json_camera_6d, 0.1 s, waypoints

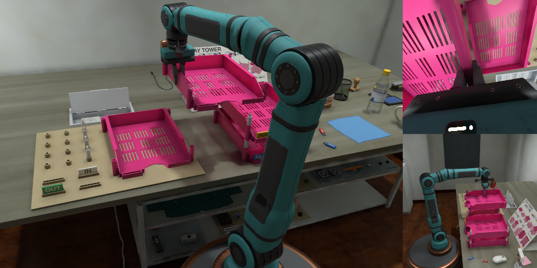R -82 -195 1208, 0 85 53, -94 19 -30, 14. Camera 734, 4 -85 -52
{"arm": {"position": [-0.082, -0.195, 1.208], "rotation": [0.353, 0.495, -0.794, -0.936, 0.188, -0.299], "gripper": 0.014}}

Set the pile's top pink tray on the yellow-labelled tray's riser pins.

{"arm": {"position": [-0.012, -0.205, 1.222], "rotation": [0.350, 0.497, -0.794, -0.937, 0.201, -0.287], "gripper": 0.000}}
